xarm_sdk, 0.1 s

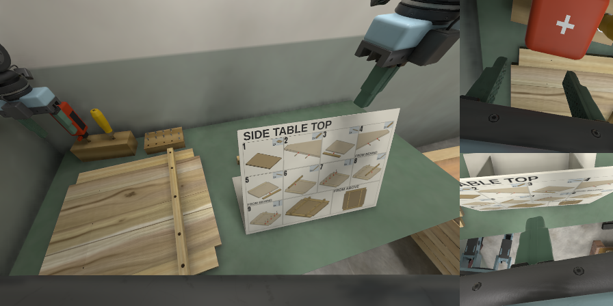R 462 -246 345, 1 0 -100, 34 -94 1, 0. L 555 505 181, -1 -1 -100, 18 -98 1, 70. Base. Head 0 50. Camera 190 0 516, 64 0 -77, 0 -100 0
right.set_servo_cartesian([462.0, -246.5, 344.5, 179.7, -0.6, 20.2])
right.set_gripper_position(0)
left.set_servo_cartesian([555.4, 505.0, 181.0, 179.6, 0.4, 10.2])
left.set_gripper_position(543)
base.move(0.0, 0.0, 0.0)
head.move(-0.1, 50.1)

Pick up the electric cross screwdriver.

right.set_servo_cartesian([462.9, -246.2, 344.1, 179.7, -0.5, 20.2])
right.set_gripper_position(3)
left.set_servo_cartesian([585.4, 511.0, 175.0, 179.5, 0.5, 10.1])
base.move(-0.1, 0.1, 0.0)
head.move(0.0, 50.0)
